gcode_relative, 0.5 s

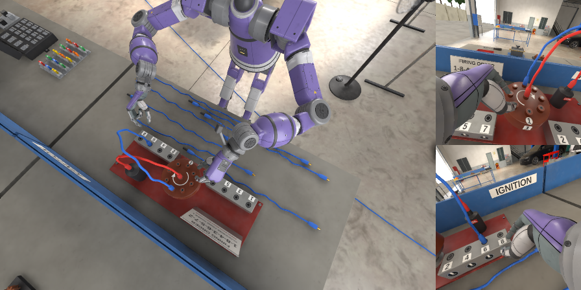R 579 -196 97, 38 60 -70, 81 -58 -6, 13, tips 15 27 125, 15 66 125, 6 43 70, -10 41 64. L 652 155 164, 27 -60 -75, -93 -35 -5, 12, tips 15 -27 124, 15 -67 125, 6 -43 72, -10 -40 65. Base. Camera 770 321 871, -32 -21 -92, -52 85 -1

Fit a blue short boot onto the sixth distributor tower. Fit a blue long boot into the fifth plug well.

T1 G91 G1 X-43.3 Y-17.5 Z0.4 A-9.9 B3.2 C3.3 S12.8
T1 M100 (middle) 0.3 -0.5 2.9
T1 M100 (ring) 0.0 -0.5 1.7
T2 G91 G1 X-102.3 Y11.8 Z-8.3 A10.4 B2.2 C-1.3 S11.7
T2 M100 (middle) 0.8 1.0 2.2
